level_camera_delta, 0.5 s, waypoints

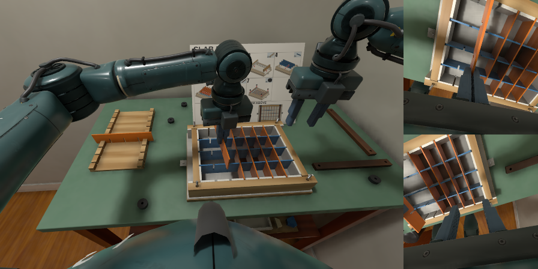R 237 268 307, 0 100 0, 100 0 -5, 41. L 55 340 315, 0 100 0, 99 0 15, 2. Base. Head 3 46. Camera 477, 0 72 70, 100 0 0

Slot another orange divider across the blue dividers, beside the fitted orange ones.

R499499500501500500500 L517529492500510500498 B500500500 E501500
